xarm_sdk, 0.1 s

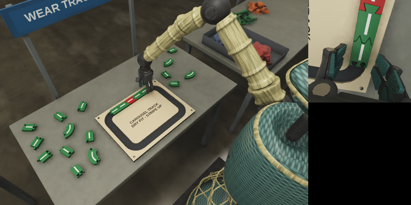R 773 -309 57, 0 0 -100, 88 -48 0, 66. Base. Camera 330 549 1090, 26 -57 -78, -91 -41 0
arm.set_servo_cartesian([773.0, -308.6, 57.2, 180.0, 0.0, 61.5])
arm.set_gripper_position(500)
base.move(0.0, 0.0, 0.0)

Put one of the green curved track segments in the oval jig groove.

arm.set_servo_cartesian([763.0, -321.6, 65.8, 180.0, 0.0, 47.9])
arm.set_gripper_position(504)
